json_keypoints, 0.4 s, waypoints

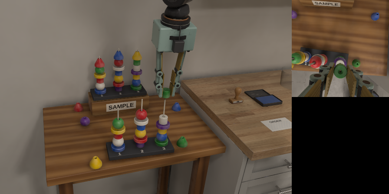R 649 351 258, 10 -1 -99, -7 -100 0, 32. Base. Camera -197 729 720, 83 -30 -47, -31 -95 5
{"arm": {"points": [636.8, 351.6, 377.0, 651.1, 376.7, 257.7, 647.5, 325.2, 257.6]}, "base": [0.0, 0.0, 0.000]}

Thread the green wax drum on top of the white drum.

{"arm": {"points": [636.1, 351.3, 361.8, 650.4, 372.7, 242.5, 647.3, 328.7, 242.4]}, "base": [-0.1, 0.0, 0.000]}
